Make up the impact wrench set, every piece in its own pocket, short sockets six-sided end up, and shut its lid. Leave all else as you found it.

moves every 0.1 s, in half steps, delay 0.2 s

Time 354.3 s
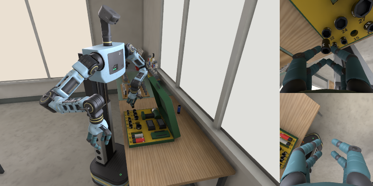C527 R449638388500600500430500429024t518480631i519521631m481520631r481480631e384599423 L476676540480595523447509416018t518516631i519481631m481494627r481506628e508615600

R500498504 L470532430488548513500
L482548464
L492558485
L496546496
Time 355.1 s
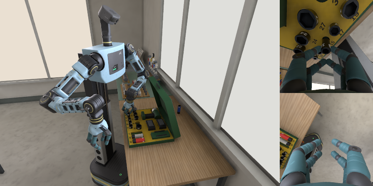C527 R449638388500600500430500429024t518480631i519521631m481520631r481480631e384600423 L470686525480595524424500436018t518516631i519481631m481494627r481506628e506622583

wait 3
L500502502
L500506500502500500500
L500510500
L500512502502502502500
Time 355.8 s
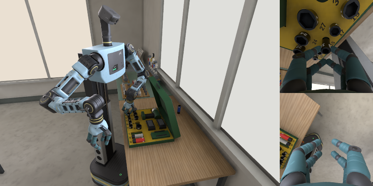C527 R449638388500600500430500429024t518480631i519521631m481520631r481480631e384600423 L470686525480595524424500435018t518516631i519481631m481494627r481506628e506622584

L500512502
L500512502
L500514502500500500500i499521491
L500514502
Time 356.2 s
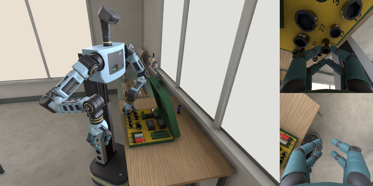C527 R449638388500600500430500429024t518480631i519521631m481520631r481480631e384600423 L470688525480595525423500436018t518516631i519481631m481494627r481506628e506623583

L500512502
hold
hold
hold
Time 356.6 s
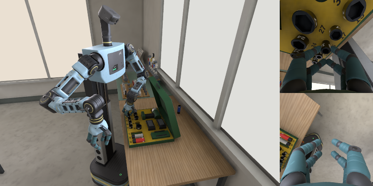C527 R449638388500600500430500429024t518480631i519521631m481520631r481480631e384600423 L470690525480595525423500436018t518516631i519481631m481494627r481506628e505623583

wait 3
L500498504t501488496i499521491
Li499521491
Li499521491
Li499521491
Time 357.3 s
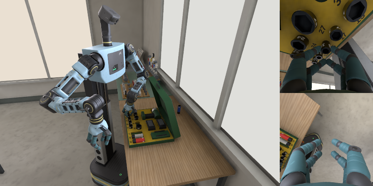C527 R449638388500600500430500429024t518480631i519521631m481520631r481480631e384600423 L470690525480595525423500436018t519516631i519482631m481494627r481506628e505623583

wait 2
L500500502t500494498i499511496m500504498r500496498
Lt499500500i500499500m500501500r500501500
Lt500502500i500498500m500498500r500502500
Lt500504500i500496500m500496500r500504500
